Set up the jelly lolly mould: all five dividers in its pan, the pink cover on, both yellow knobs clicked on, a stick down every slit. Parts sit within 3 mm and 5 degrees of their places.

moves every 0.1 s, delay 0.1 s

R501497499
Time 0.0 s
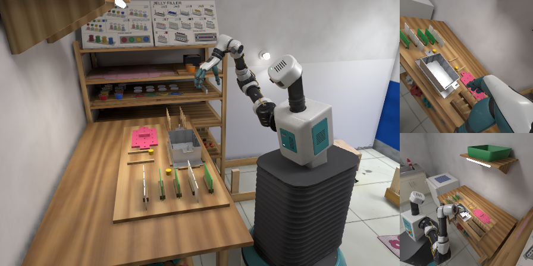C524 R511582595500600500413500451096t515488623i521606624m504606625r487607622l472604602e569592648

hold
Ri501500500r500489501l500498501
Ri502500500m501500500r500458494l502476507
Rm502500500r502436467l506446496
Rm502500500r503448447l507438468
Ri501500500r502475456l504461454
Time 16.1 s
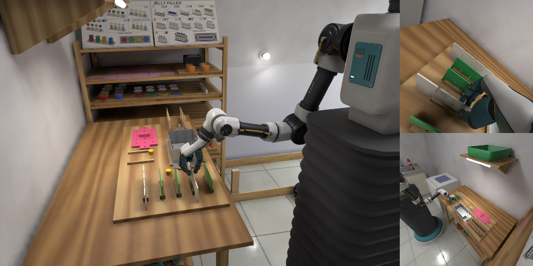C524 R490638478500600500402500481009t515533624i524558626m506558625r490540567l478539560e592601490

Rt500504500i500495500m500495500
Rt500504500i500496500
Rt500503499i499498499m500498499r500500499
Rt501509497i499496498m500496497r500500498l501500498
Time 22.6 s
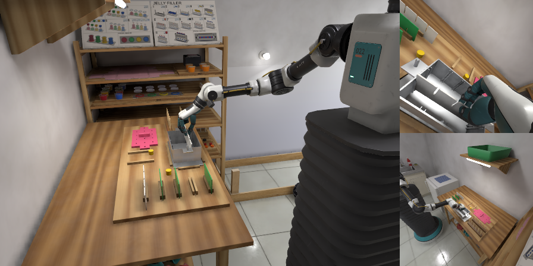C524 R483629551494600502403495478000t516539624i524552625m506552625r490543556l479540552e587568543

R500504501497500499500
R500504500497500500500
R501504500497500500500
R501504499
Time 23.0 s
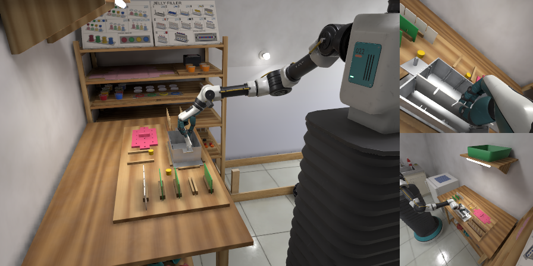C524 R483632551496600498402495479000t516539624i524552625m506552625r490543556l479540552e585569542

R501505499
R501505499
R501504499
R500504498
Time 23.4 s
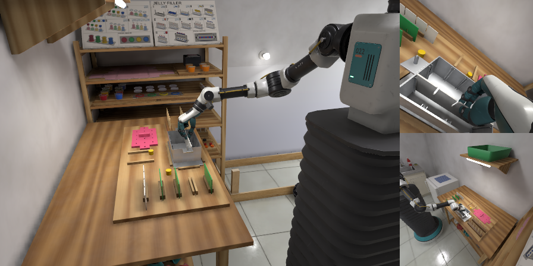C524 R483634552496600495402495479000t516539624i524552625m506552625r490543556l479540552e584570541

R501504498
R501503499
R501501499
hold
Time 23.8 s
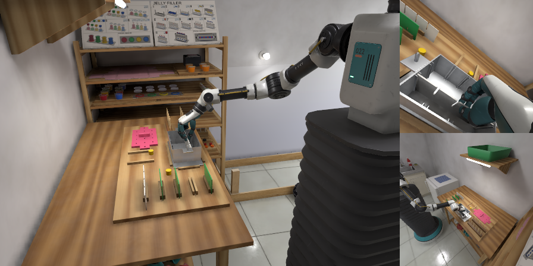C524 R482636551495600496402494479000t516539624i524552625m506552625r490543556l479540552e584571540

hold
Rt501510497i499495498m500495498l500499501
R501499499t500502500i500499500m500499500l500500501
Rt500498500i500502500m500502500l500501500
R501498499t500496500i500505500m500504500l500501500
R501491499t500492500i501509500m500511500r500499501l500500501
R501482499t500487500i500513500m500514500r500500503l501498503
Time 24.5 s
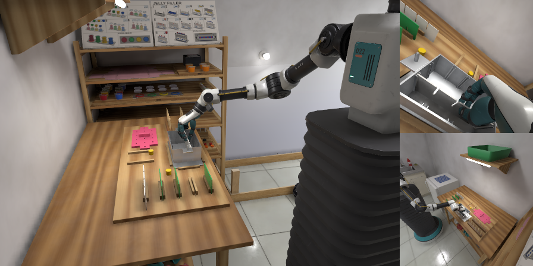C524 R482636551495600496402494479002t516536624i525554626m506554625r490543556l478541553e584572539

R501471499t499493500i499510500m500510500r500499504l501498503
R500467497r500497505l501498503
R496472488r500498506l500500502
R491481476l500500502
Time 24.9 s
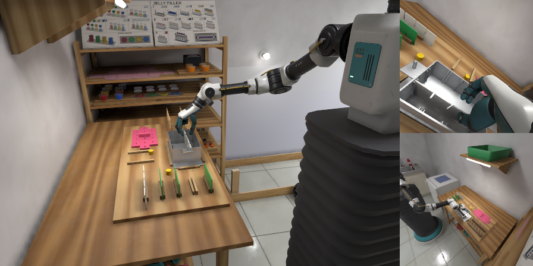C524 R482628551495600496402494479024t515527624i524566626m507566625r490542560l479538556e586566544

R485490462501501499500
R480496451r500500502l501500502
R477499445501500499500
R475500443501500499500
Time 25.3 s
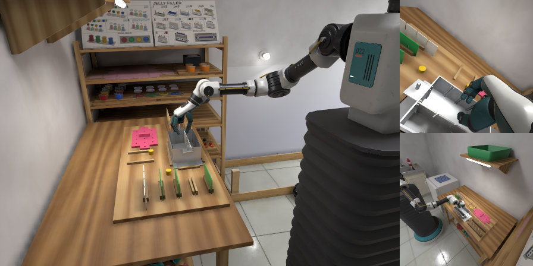C524 R477623539496600497402495479024t515527624i524566626m507566625r490541565l479538558e582572538

R475500443l500501501
R476501443
R477500444501500499500
R477500444
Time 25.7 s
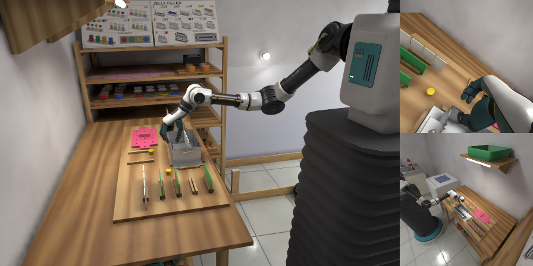C524 R467624517497600497402497480024t515527624i524566626m507566625r490541566l479539560e572583519

R477499444501500499500
R477500445
R476499444501501500500
R477500445502501500500
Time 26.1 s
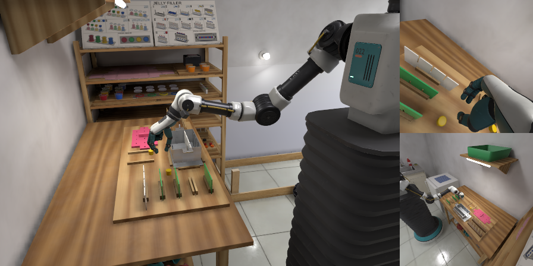C524 R459624498499600498402498479024t515527624i524566626m507566625r490541566l479539560e561585497

R479499448
R481501453501500499500
R485505462
R490510473
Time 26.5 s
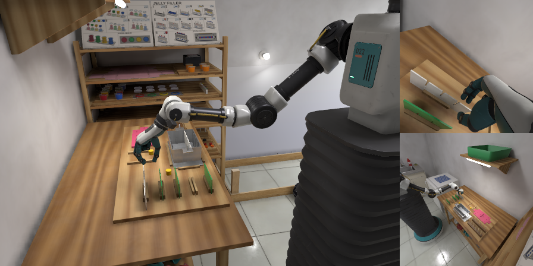C524 R449625475500600500402500480024t515527624i524566626m507566625r490541566l479539560e552579479

R495514486
R499514495
R501510499
hold
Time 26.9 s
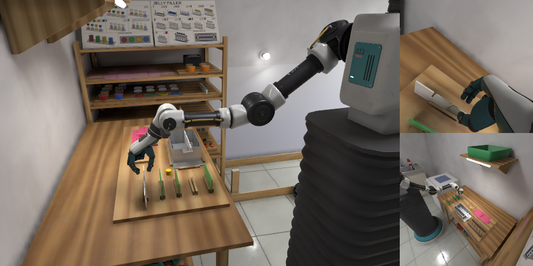C524 R446631468501600500402501480024t515527624i524566626m507566625r490541566l479539560e548575474

hold
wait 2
R502498500
hold
hold
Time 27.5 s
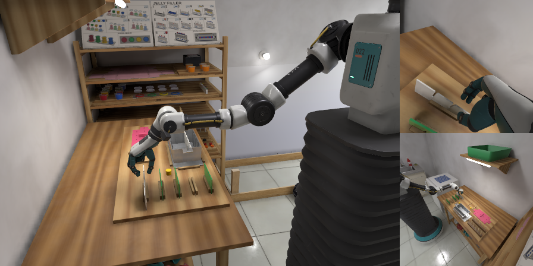C524 R446632468500600500402500480024t515527624i524566626m507566625r490541566l479539560e549575473

R502498500
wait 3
R501504500t500505500i500494500m500495500
R501510500
R501514500t500505500i500494500m500495500
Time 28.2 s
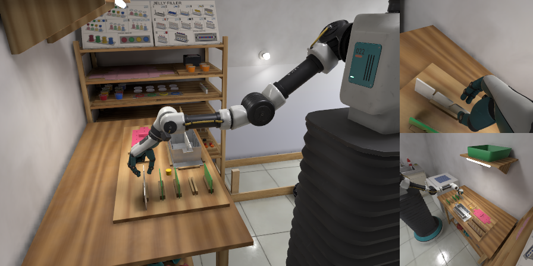C524 R446634469500600500402500480019t515529624i524564626m507564626r490541566l479539560e549575474

R501513500t500505500i500494500m500494500
R501508499t500504500i500494500m500495500
R501502499t500504500i500494500m500494500
Rt500505500i500494500m500494500
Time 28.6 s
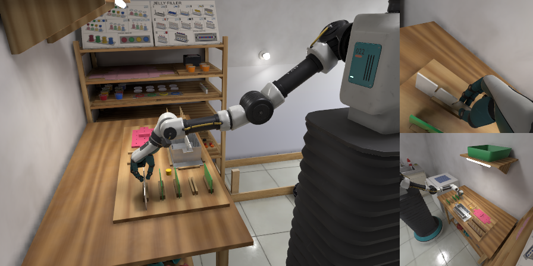C524 R446638469500600500402500480007t515535624i524556626m507557626r490541566l479539560e547574473

Rt500505500i500495500m500494500
Rt500505500
Rt500504498i499496498m499498498
Rt501511496i498494497m499496497r500500498l500500498
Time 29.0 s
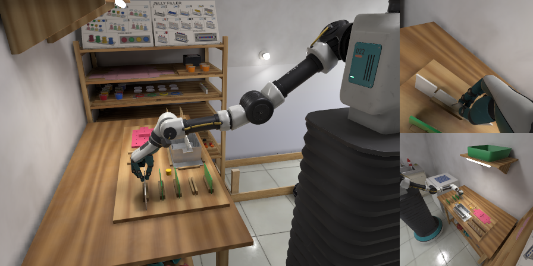C524 R446638469500600500402500480000t515537625i524552626m507553626r490541566l479539560e547574473

R502497500t502517493i497491496m499493495r500500497
R502490500t502518493l501500497
R502481500m499493496r500500497
R501467499i498490496r500500497l501501497
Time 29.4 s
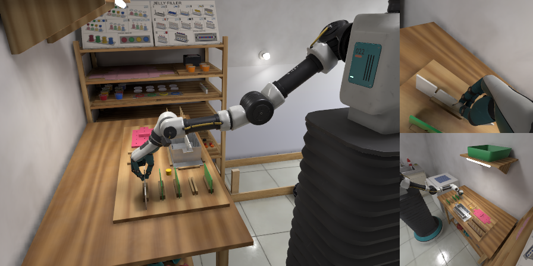C524 R446637469500600500402500480000t515539624i524552626m506552625r490540563l479539557e548574473

R501455499t502516494
R502446501m500493497r500500497l500500498
R503444505501500500500l500500498
R507451515r500501497l500500498
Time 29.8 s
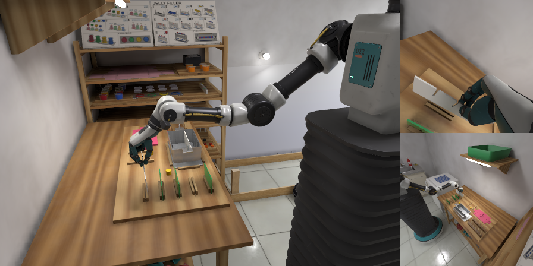C524 R446620469500600500402500480000t515539624i525551625m506553625r490540560l479540554e549576475

R511463527501501501500
R517480541502501501500m499492496r500501498l500501498
R520489550502501501500
R522495555503501501500r499501498
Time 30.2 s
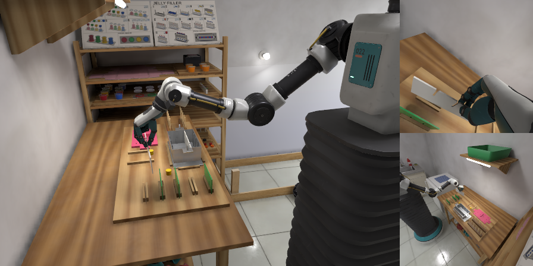C524 R450608481498600502402499482000t515539624i525551625m506553625r490541557l479541552e551578482

R522497555503501501500
R521497555503502502500
R521497554
R521497554502501502500
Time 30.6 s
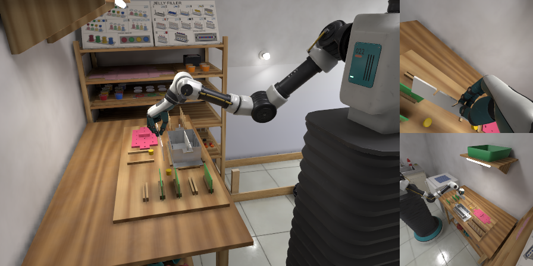C524 R458607503496600506401497483000t515539624i525551625m505553625r490542556l478541551e559582500

R522497555502501502500
R522498556503501502500
R522497556503502501500
R522497554502502501500
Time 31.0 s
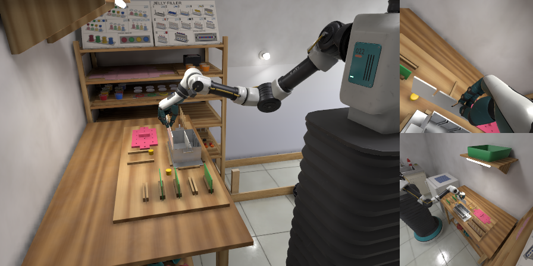C524 R465607523494599509401495484000t515539624i525551625m505553625r490542556l478541551e569579521

R521498552502501501500
R518501546502501502500
R514504536502501501500
R510512521
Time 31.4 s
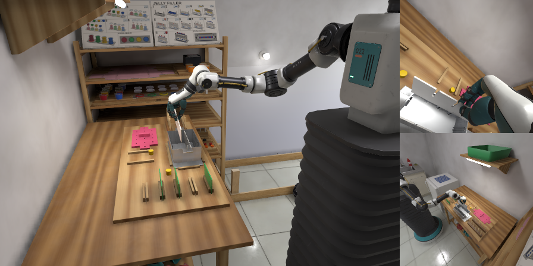C524 R473608545492599512401494486000t515539624i525551625m505553625r490542556l478541551e580569540

R505519509
R502523501
R500519499
R500510499
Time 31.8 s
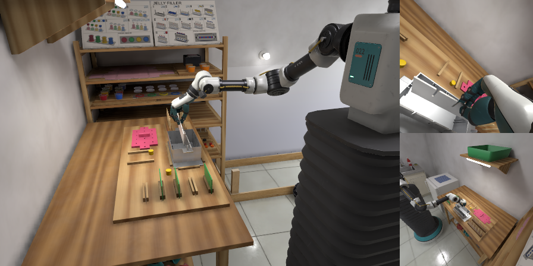C524 R475615549493599512401494487000t515539624i525551625m505553625r490542556l478541551e583569541

R501503499
R501499499
hold
hold
hold
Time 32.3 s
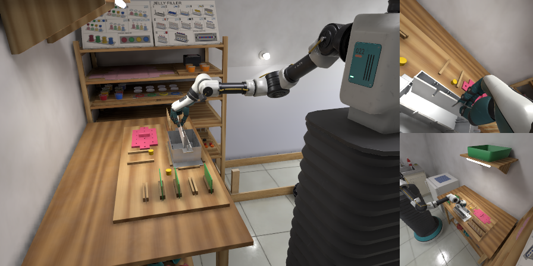C524 R475617550493599513401494487000t515539624i525551625m505553625r490542556l478541551e582570540

hold
R500498498
hold
Ri496490496m500492496r500501500l500501500
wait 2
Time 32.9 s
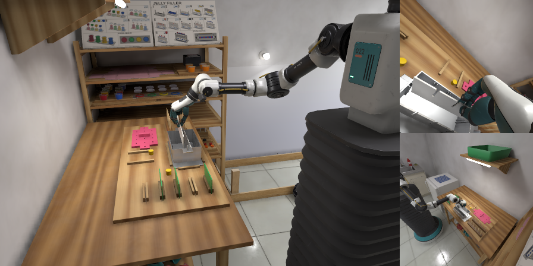C524 R475617549493599513401494487000t514539624i524551626m506552625r490542556l478541551e582571540

Rl501499501
hold
hold
Rl501499501
hold
Rl501499501
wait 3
R500499498500500501500
R499501497
R498503497500499501500
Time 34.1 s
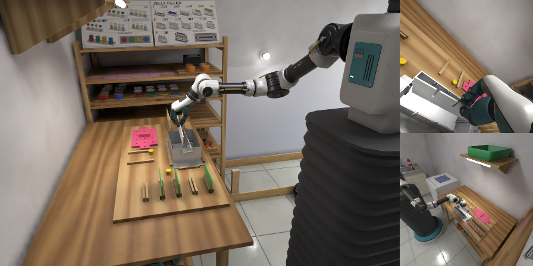C524 R475617549492599513401494487000t514539624i523551626m506552625r490543556l479540553e582571540

R498503497
R498503497
R498503497
R498503497500499501500
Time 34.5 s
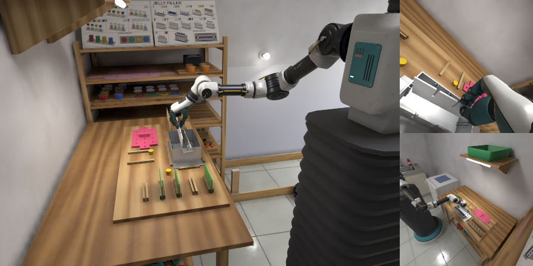C524 R474619548491599513401493486000t514539624i523551626m506552625r490543556l479540553e581572538

R498503497
R500504498
R500505499
R501505499
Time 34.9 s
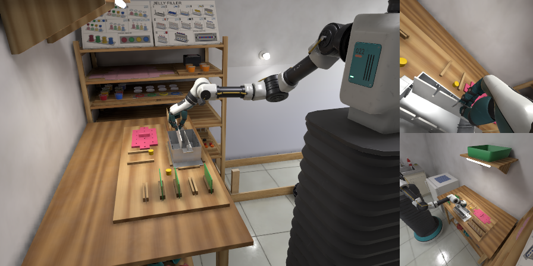C524 R473621548490599512401492485000t514539624i523551626m506552625r490543556l479540553e581574536

R501505498
R501504498
R501504499
R501504500499500500500
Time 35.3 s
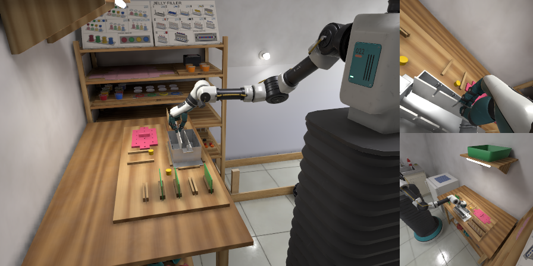C524 R473624548490599512401492485000t514539624i523551626m506552625r490543556l479540553e580575535

R501504500498500499500
R501504500497500499500
R500504500496500499500
R500504501496500500500
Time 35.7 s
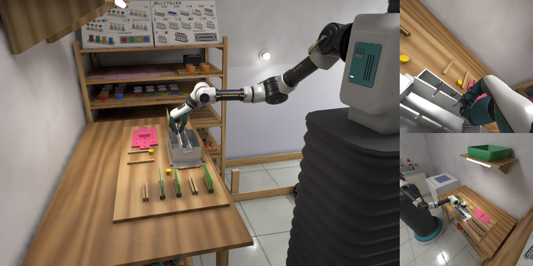C524 R473626548491599510401493485000t514539624i523551626m506552625r490543556l479540553e579575534

R500504501496500500500
R501504501497500500500
R501504500497500499500
R501504500496500499500
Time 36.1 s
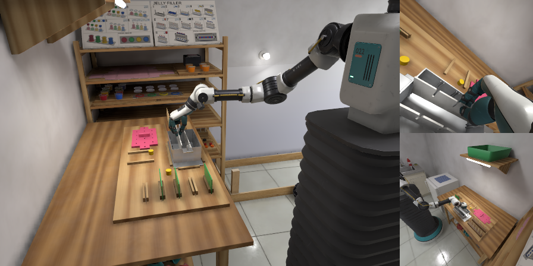C524 R472629548492600505401492485000t514539624i523551626m506552625r490543556l479540553e578575534

R501504500496500499500
R501504501496500499500
R501504501497500499500
R500504500497500500500
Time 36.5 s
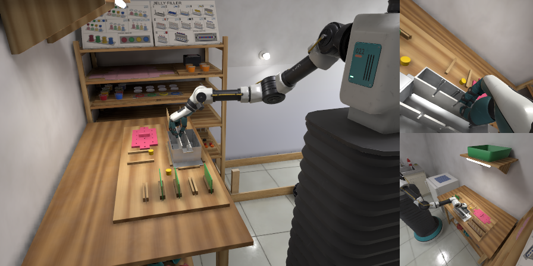C524 R472631549493600500401493486000t514539624i523551626m506552625r490543556l479540553e576574533

R501504499
R501504499
R501504499
R501504499
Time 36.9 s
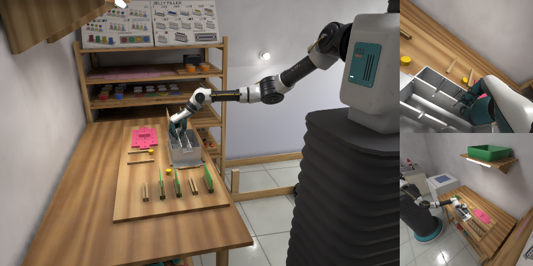C524 R472634549493600497401493486000t514539624i523551626m506552625r490543556l479540553e575575532

R501504499
R501504499
R501503498
R501501498
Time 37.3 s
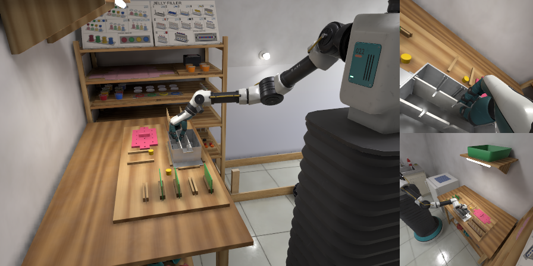C524 R472636549493600497401493486000t514539624i523551626m506552625r490543556l479540553e574575531

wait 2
R501499499t501509497i499494498m500496498l500499501
Rt500501500i500499500m500499500l500500501
R501498499t500498500i500502500m500502500l500501500
R502497499t500496500i500507501m500504500l500501500
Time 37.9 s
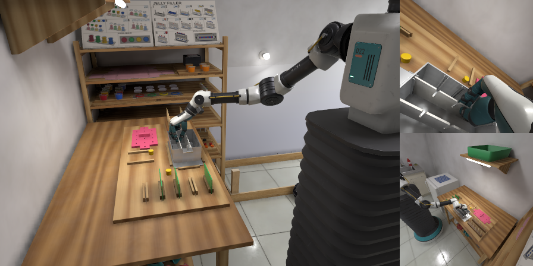C524 R472636549493600497401493486000t514537624i523552626m506553625r490543556l478539553e574575530

R502490499t500491500i500511500m500511500r500499502l501500501
R501481499t501488500i500515500m500513500l501499504
R500470498t501493500i500510499m500510500r500498506
R501466496i500505499m500504500r500499504l500500504
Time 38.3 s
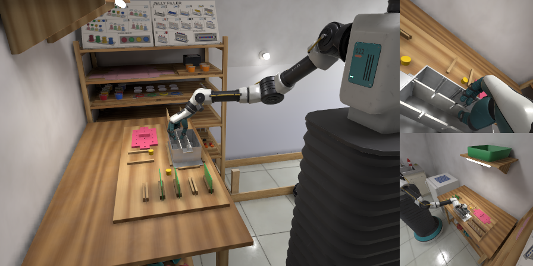C524 R472632549493600497401493486021t514528624i523564626m506564625r490542558l479539555e575575532

R500471486
R498481473501500499500r500500502l500500502
R495492456r500500502
R493497443501499499500r500500502l501500501
